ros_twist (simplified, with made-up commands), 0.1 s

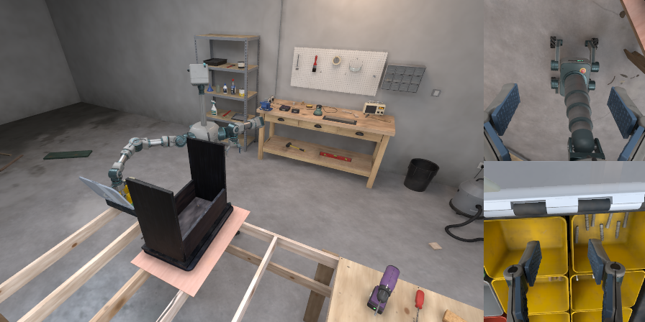R 302 -755 905, -2 -4 -100, -76 -65 4, 54. L 442 97 1152, 0 0 -100, 0 -100 0, 96. Base. Camera 1926 -496 2076, -78 35 -52, 41 91 0

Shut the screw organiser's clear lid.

right_twist: {linear: {x: 0.000, y: 0.000, z: 0.000}, angular: {x: 0.00, y: 0.00, z: 0.00}}
right_gripper: {position: 0.058}
left_twist: {linear: {x: 0.000, y: 0.000, z: 0.000}, angular: {x: 0.00, y: 0.00, z: 0.00}}
left_gripper: {position: 0.096}
cmd_vel: {linear: {x: 0.000, y: 0.000}, angular: {z: 0.00}}
